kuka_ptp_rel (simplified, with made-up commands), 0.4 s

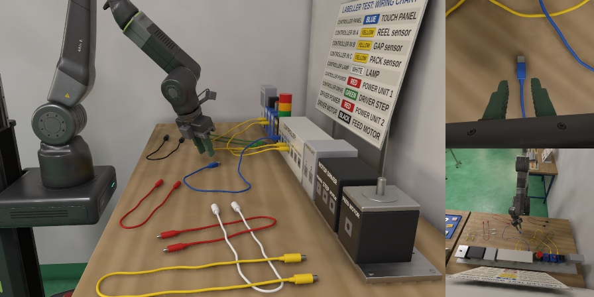R joints 0 25 108 33 32 -69, 470 6 909, 31 28 -91, 67 -74 0, 30. Torso joints 432. Base. Camera 455 -1025 1242, 6 95 -30, 100 -7 -1

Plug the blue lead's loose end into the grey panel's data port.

PTP_REL {A1 -1.03, A2 3.14, A3 -0.14, A4 2.01, A5 -3.69, A6 0.23}
